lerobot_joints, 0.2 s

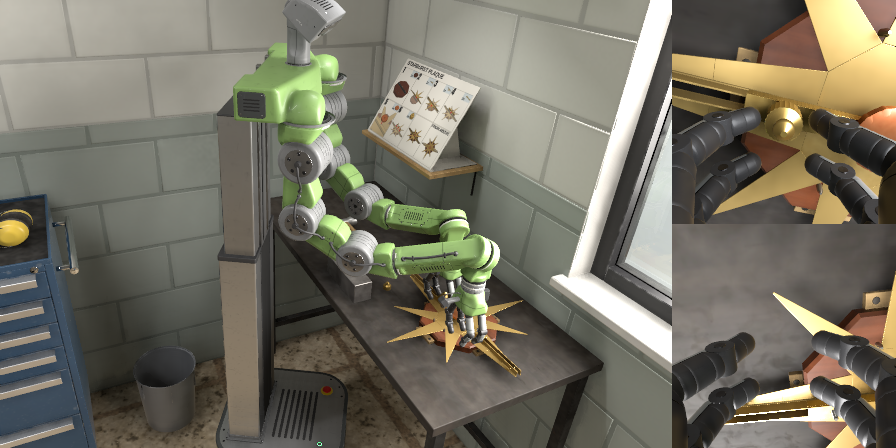R joints 11 -2 52 59 126 140 -1, 521 -285 921, 0 0 -100, -43 90 0, 38, tips 19 -27 146, 18 27 147, -18 27 146, -18 -27 146. L joints -33 12 33 58 134 129 -59, 487 -68 878, 0 0 -100, 70 -72 0, 32, tips 18 24 146, 18 -24 146, -18 -24 146, -18 24 146. Torso joints 771. Base. Camera 240 -1457 1864, -5 88 -48, 100 8 5
{"right_j1.pos": 11.1, "right_j2.pos": -1.8, "right_j3.pos": 51.9, "right_j4.pos": 58.9, "right_j5.pos": 125.9, "right_j6.pos": 140.1, "right_j7.pos": -0.8, "right_grip.pos": 30, "right_thumb_x.pos": 18.6, "right_thumb_y.pos": -27.1, "right_thumb_z.pos": 146.3, "right_index_x.pos": 18.4, "right_index_y.pos": 27.1, "right_index_z.pos": 146.7, "right_middle_x.pos": -18.4, "right_middle_y.pos": 26.8, "right_middle_z.pos": 146.4, "right_ring_x.pos": -18.4, "right_ring_y.pos": -26.8, "right_ring_z.pos": 146.2, "left_j1.pos": -33.3, "left_j2.pos": 11.6, "left_j3.pos": 33.1, "left_j4.pos": 58.1, "left_j5.pos": 133.5, "left_j6.pos": 128.8, "left_j7.pos": -59.0, "left_grip.pos": 26, "left_thumb_x.pos": 18.3, "left_thumb_y.pos": 24.2, "left_thumb_z.pos": 146.1, "left_index_x.pos": 18.4, "left_index_y.pos": -24.1, "left_index_z.pos": 146.5, "left_middle_x.pos": -18.4, "left_middle_y.pos": -24.4, "left_middle_z.pos": 146.4, "left_ring_x.pos": -18.4, "left_ring_y.pos": 23.9, "left_ring_z.pos": 146.3, "t1.pos": 770.8, "forward.pos": 0.0, "left.pos": 0.0, "turn_left.pos": 0.0}

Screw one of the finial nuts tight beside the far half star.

{"right_j1.pos": 11.1, "right_j2.pos": -1.8, "right_j3.pos": 51.8, "right_j4.pos": 58.9, "right_j5.pos": 125.9, "right_j6.pos": 140.1, "right_j7.pos": -0.8, "right_grip.pos": 30, "right_thumb_x.pos": 18.6, "right_thumb_y.pos": -26.7, "right_thumb_z.pos": 146.1, "right_index_x.pos": 18.4, "right_index_y.pos": 27.2, "right_index_z.pos": 146.2, "right_middle_x.pos": -18.4, "right_middle_y.pos": 26.6, "right_middle_z.pos": 146.5, "right_ring_x.pos": -18.4, "right_ring_y.pos": -27.1, "right_ring_z.pos": 146.3, "left_j1.pos": -33.0, "left_j2.pos": 15.3, "left_j3.pos": 27.9, "left_j4.pos": 59.6, "left_j5.pos": 134.0, "left_j6.pos": 128.8, "left_j7.pos": -29.1, "left_grip.pos": 26, "left_thumb_x.pos": 18.3, "left_thumb_y.pos": 24.0, "left_thumb_z.pos": 146.0, "left_index_x.pos": 18.4, "left_index_y.pos": -23.6, "left_index_z.pos": 146.4, "left_middle_x.pos": -18.4, "left_middle_y.pos": -24.9, "left_middle_z.pos": 146.8, "left_ring_x.pos": -18.4, "left_ring_y.pos": 23.7, "left_ring_z.pos": 146.3, "t1.pos": 770.8, "forward.pos": 0.1, "left.pos": -0.1, "turn_left.pos": 0.0}
